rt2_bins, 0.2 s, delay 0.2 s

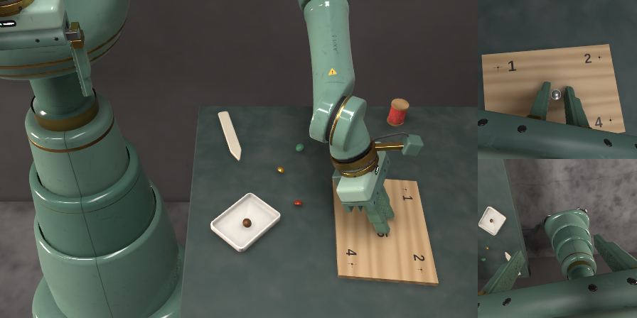R 282 47 287, 0 0 -100, 0 -100 0, 110. L 363 535 24, 27 42 -87, 83 -55 -1, 23. Camera 824 217 671, -70 11 -71, 16 99 0

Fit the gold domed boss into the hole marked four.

0 128 128 128 128 128 128 0 127 128 132 127 128 128 202
